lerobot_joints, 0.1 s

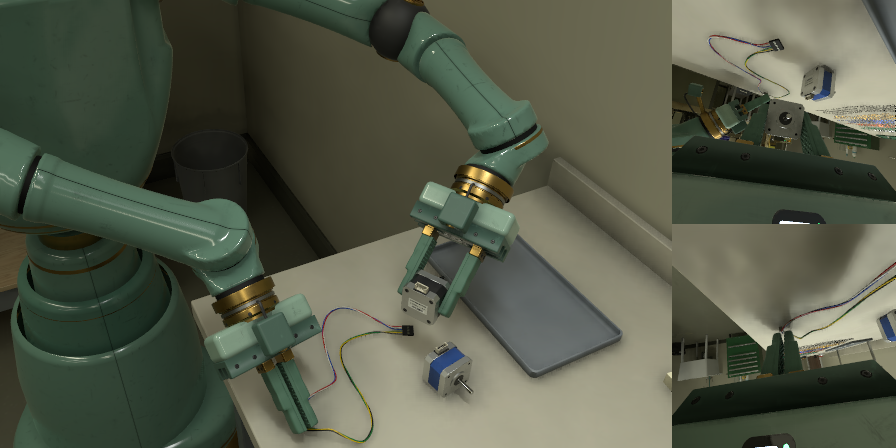R joints 89 -21 -117 44 -148 58 -110, 643 149 22, 73 12 -67, -17 99 -1, 4. L joints 62 58 -53 74 136 -71 -46, 600 326 89, 37 -69 -62, 89 46 1, 42. Torso joints 301. Camera 1064 -27 661, -69 35 -63, 45 90 1
{"right_j1.pos": 89.1, "right_j2.pos": -20.7, "right_j3.pos": -117.5, "right_j4.pos": 44.3, "right_j5.pos": -148.0, "right_j6.pos": 57.7, "right_j7.pos": -110.0, "right_grip.pos": 3, "left_j1.pos": 62.1, "left_j2.pos": 57.6, "left_j3.pos": -53.3, "left_j4.pos": 73.6, "left_j5.pos": 136.0, "left_j6.pos": -71.0, "left_j7.pos": -46.0, "left_grip.pos": 38, "t1.pos": 301.2}

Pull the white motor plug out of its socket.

{"right_j1.pos": 88.5, "right_j2.pos": -20.9, "right_j3.pos": -117.6, "right_j4.pos": 43.6, "right_j5.pos": -148.0, "right_j6.pos": 57.3, "right_j7.pos": -110.2, "right_grip.pos": 21, "left_j1.pos": 57.8, "left_j2.pos": 64.1, "left_j3.pos": -51.8, "left_j4.pos": 79.0, "left_j5.pos": 133.0, "left_j6.pos": -62.2, "left_j7.pos": -43.1, "left_grip.pos": 28, "t1.pos": 301.3}
